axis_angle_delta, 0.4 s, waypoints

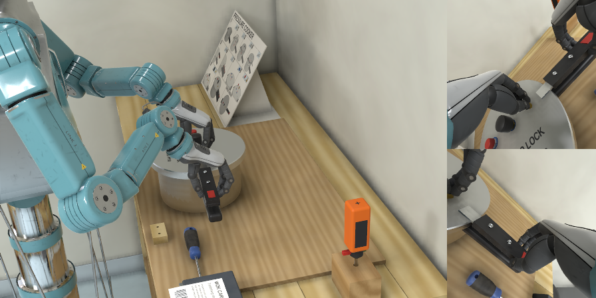R 405 -162 157, 0 0 -100, 99 -16 0, 27, tips 16 25 124, 22 66 126, 4 67 124. L 432 13 173, 1 -1 -100, -96 30 -1, 0, tips 16 -43 124, 24 -51 125, 6 -54 125. Base. Camera 34 -1503 994, 26 85 -46, 94 -33 -7

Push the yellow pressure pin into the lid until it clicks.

right position: 0.0 0.0 0.0; rotation: 0.00 0.66 0.75 0.1; gripper: 1.2; thumb: 0.1 2.0 -0.6; index: -0.1 -1.4 -0.4; middle: -0.1 -0.6 -0.2
left position: -0.1 0.1 -0.9; rotation: 0.49 0.87 0.08 0.3; gripper: 0.0; thumb: 0.1 -1.2 -0.4; index: -0.1 0.3 -0.1; middle: 0.0 0.6 -0.3
